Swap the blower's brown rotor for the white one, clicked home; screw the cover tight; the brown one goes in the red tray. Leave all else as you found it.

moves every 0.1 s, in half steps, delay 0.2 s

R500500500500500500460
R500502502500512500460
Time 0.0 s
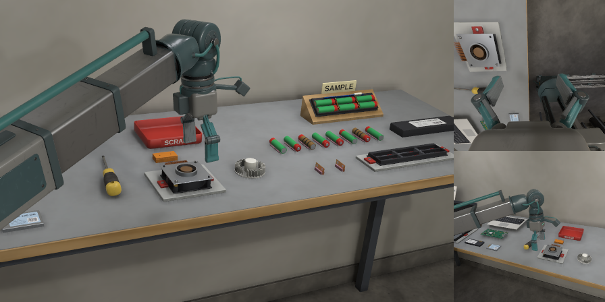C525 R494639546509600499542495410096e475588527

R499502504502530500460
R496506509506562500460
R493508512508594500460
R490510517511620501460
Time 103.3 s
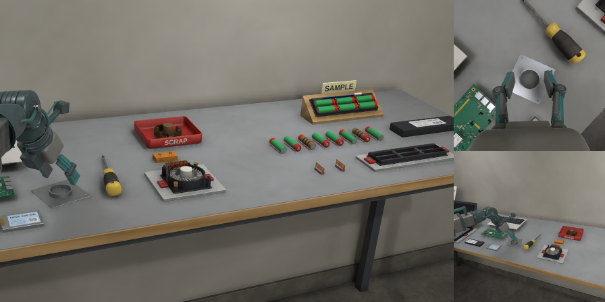C525 R419665563521583551593500462056e404618509

R500508500500498500506
R500518500
R500528500
R500532500500500500500
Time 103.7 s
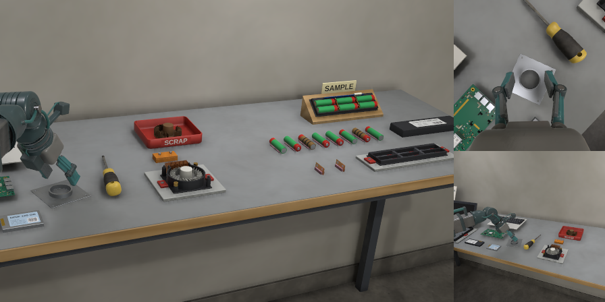C525 R419666563521584551593500463060e404619509

R500530500
R500524500
R500516500
hold
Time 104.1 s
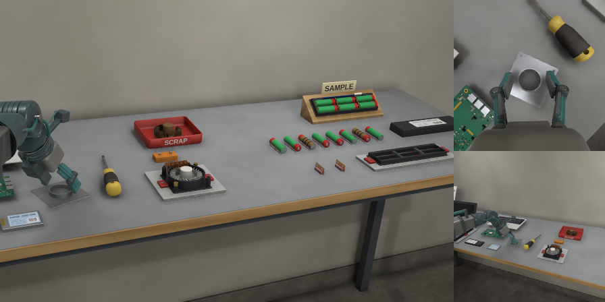C525 R420670563521583551593500463062e404622509

hold
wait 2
R500500500500500500481
hold
hold
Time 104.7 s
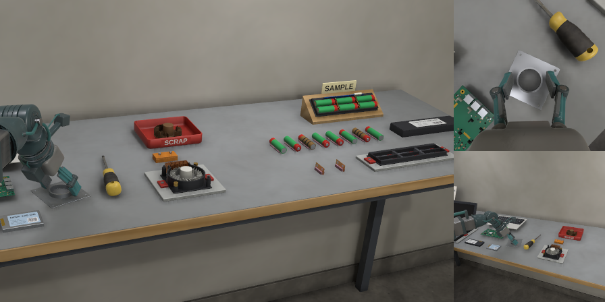C525 R420672563521583551593500463062e404624509

hold
hold
hold
R500494500500500500492
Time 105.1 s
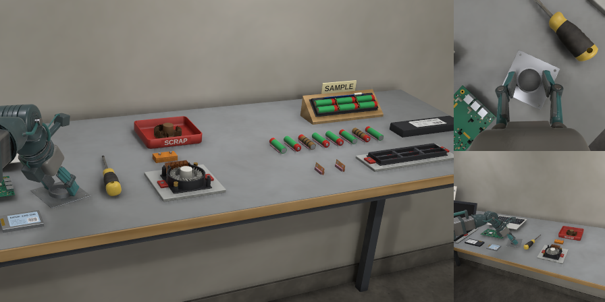C525 R420672563521583551593500463049e404624509

R500484500
R500462500
R502434500
R522420507500504502500
R560420516500510502500
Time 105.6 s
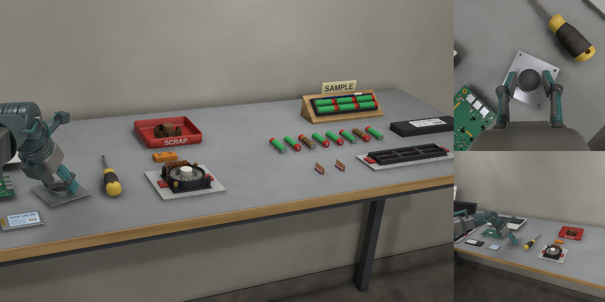C525 R420670563521584551593500463049e404622509

R601440526500516502500
R632466535500520502500
R650484539500522502500
R657496541500524500500
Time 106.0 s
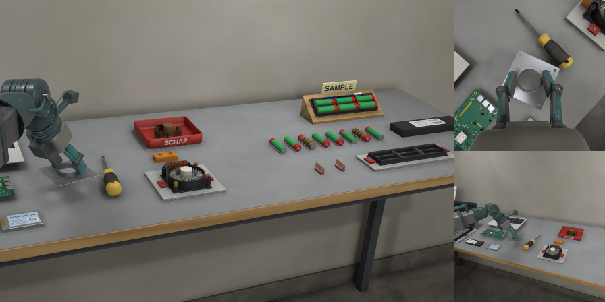C525 R426658565522584550591501459049e409613511

R659498543500524500500
R659500543500522498500
R659500543500520498500
R659500541500520498500
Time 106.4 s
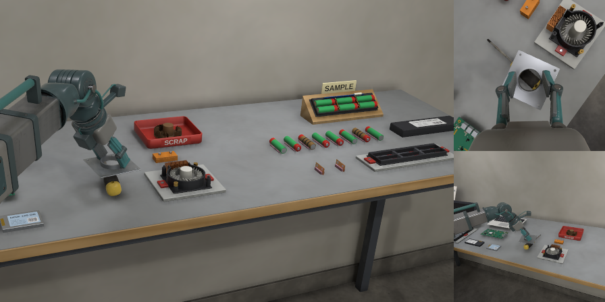C525 R449656571527584547586502449049e427611520

R649504537500518498500
R630514534499516496500
R597524525
R560532516
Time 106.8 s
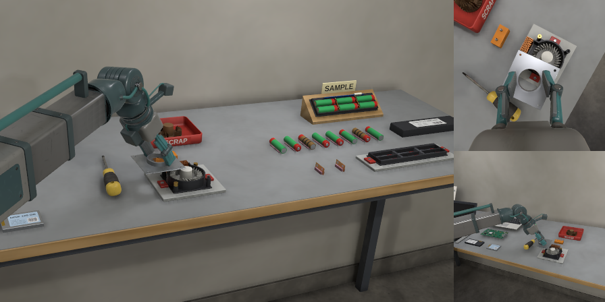C525 R474656577532584544580501440049e446611529

R531528507
R511520501
R502508500500502500500
hold
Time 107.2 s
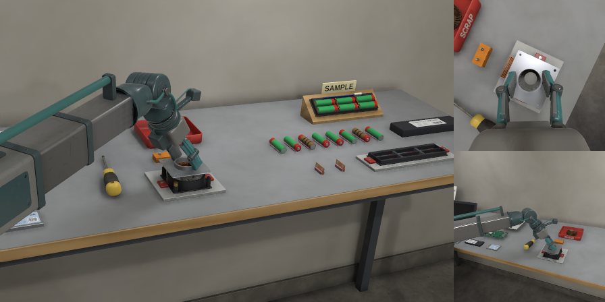C525 R486660581535584542577500436049e455614534

hold
hold
hold
hold
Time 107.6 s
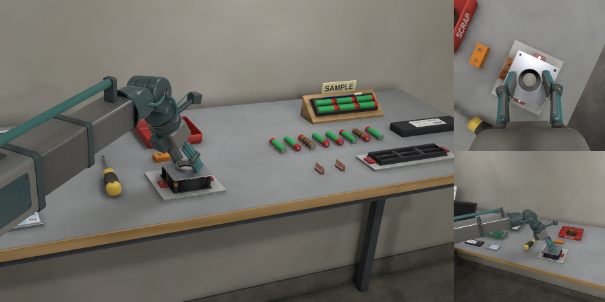C525 R486661581535584542577500436049e455615534

hold
R500502500
R500504500500498500500
R500506500
R500510500
R500512500
R500512500
R500510500
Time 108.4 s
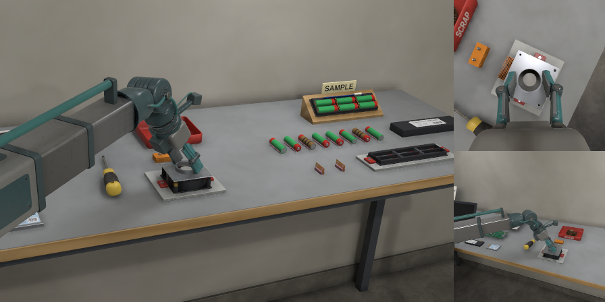C525 R486662581535584542577500436049e455616534

hold
hold
hold
hold
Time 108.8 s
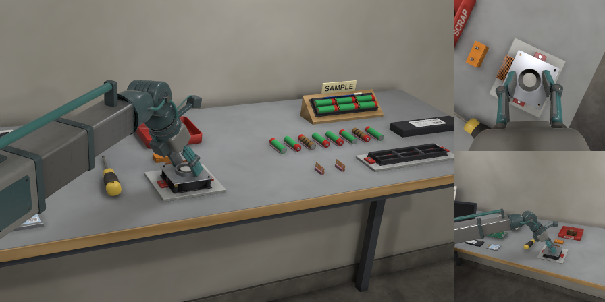C525 R486664581535584542577500436049e455617534

R500502500500500500510
R500502500500500500509
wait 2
R500494500
R500482502
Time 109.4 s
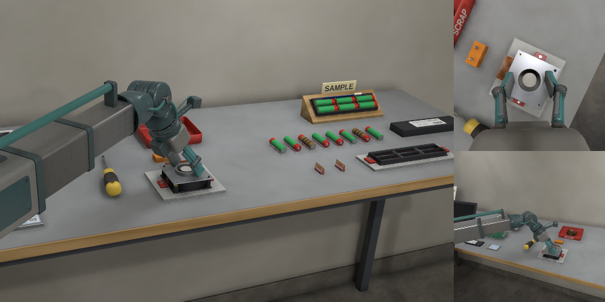C525 R486664581535584542577500436058e455617534

R495470514497500503500
R489462538488498509500
R478468569476496518500
R469480600463492526500
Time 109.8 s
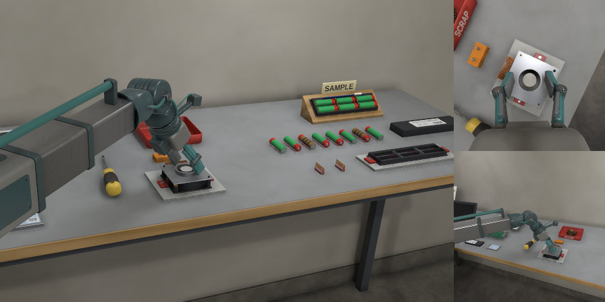C525 R486662581535584542577500436058e455615535

R462492621454490532500
R459496632451490535500
R459506626453490536500
R463518608457490533500
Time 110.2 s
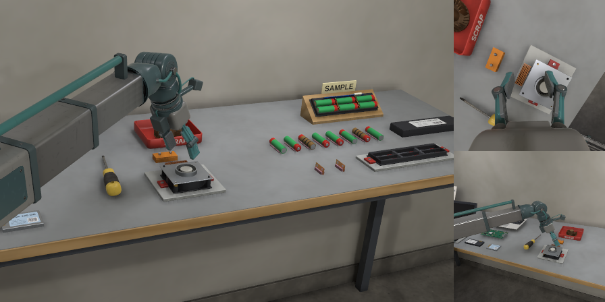C525 R482658593524593529579499439058e459608554

R472530579466492527500
R483538549474494521500
R491534523
hold
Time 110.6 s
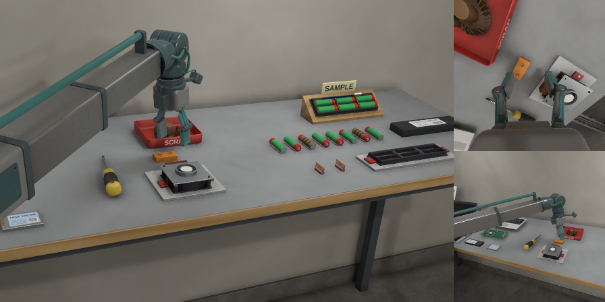C525 R477660611506600507582499443058e464606584

R500510502497500503500
R500504500
hold
hold
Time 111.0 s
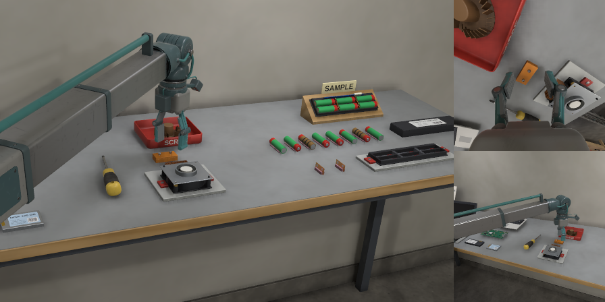C525 R475664614500600500583500445058e466609591

hold
R500512500500500500460
R500522500500500500460
R500528500500500500460
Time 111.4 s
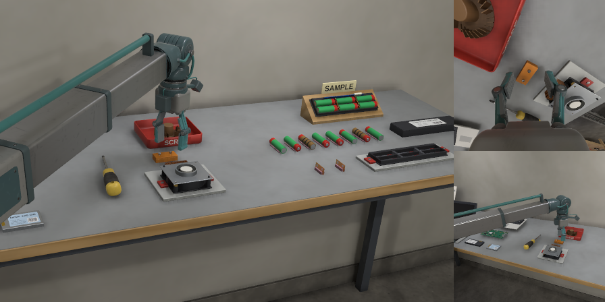C525 R476664614500600500583500444058e466609591

R500526500500500500464
R500518500
hold
hold
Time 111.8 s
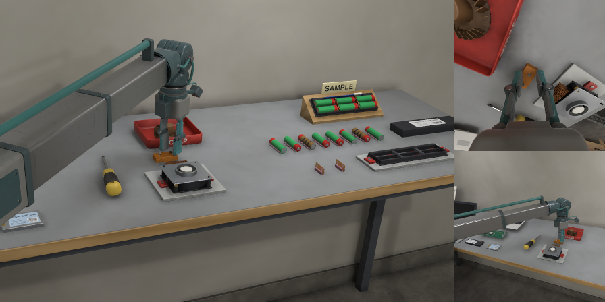C525 R476668614500600500583500444020e466612591

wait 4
R500500500500500500484
hold
hold
hold
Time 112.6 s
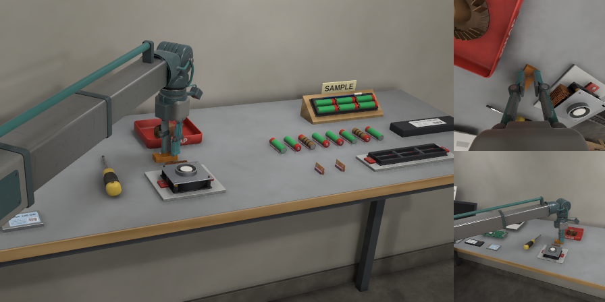C525 R476669614500600500583500444016e466613591

hold
hold
R500492500
R500480500
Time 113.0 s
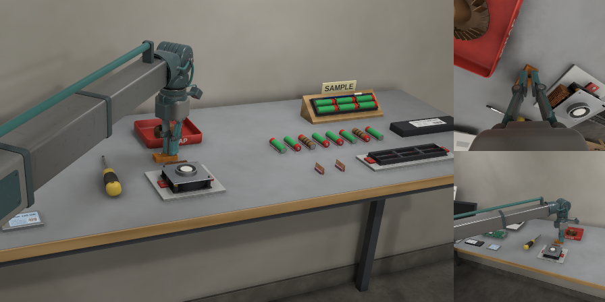C525 R476669614500600500583500444006e466613591

R503456495
R509426487500502500500
R529420460500506500500
R559438423500512500500
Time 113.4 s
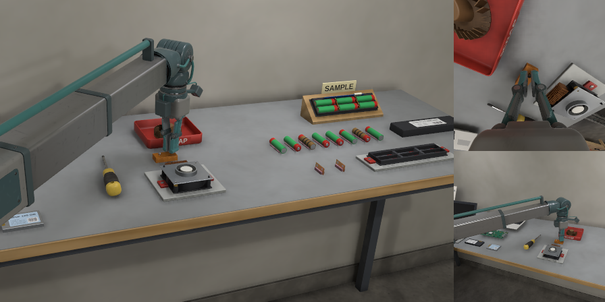C525 R476667614500600500583500444006e466611591

R579470396500514500500
R584500389500516500500
R568520409500512500500
R543532442500508500500
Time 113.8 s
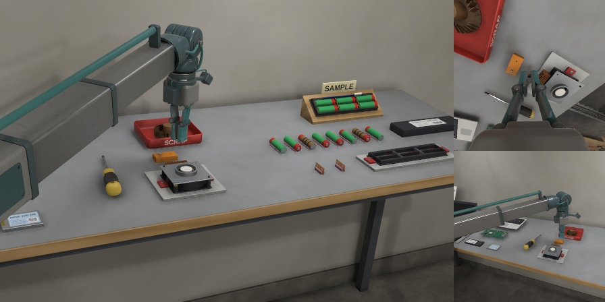C525 R482657605500600500581500441006e472602583

R522532472
hold
R501512498
hold
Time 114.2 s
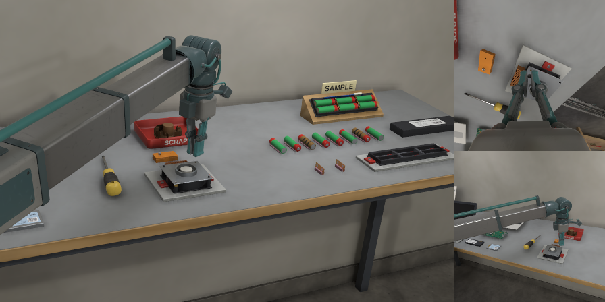C525 R491660594500600500577500436006e480605571

hold
hold
hold
hold
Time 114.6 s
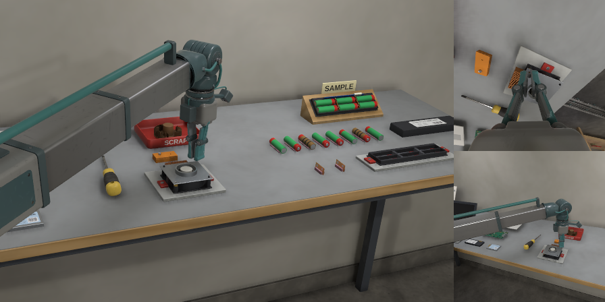C525 R491662593500600500577500436006e480607571

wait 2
R500502500
R500504500
R500508500
R500512502
R500514502
R500514500
hold
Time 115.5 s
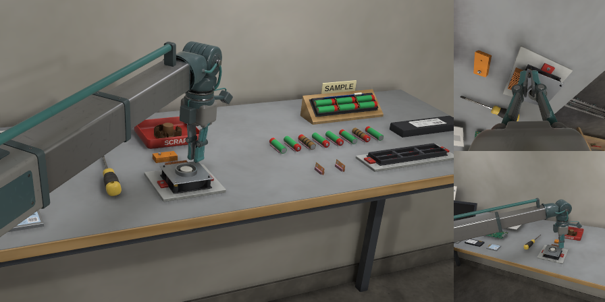C525 R491663593500600500577500436006e480608571

hold
R500502500
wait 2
R500502500500546500500
R500502500500594500500
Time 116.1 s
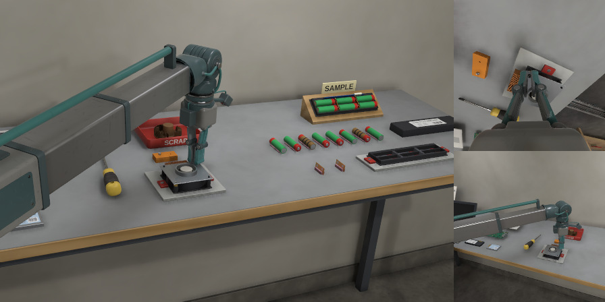C525 R491664593500600500577500436006e480609571

R500502500500634500500
R500502500500650500500
R500502500500656500500
R500502500500658500500
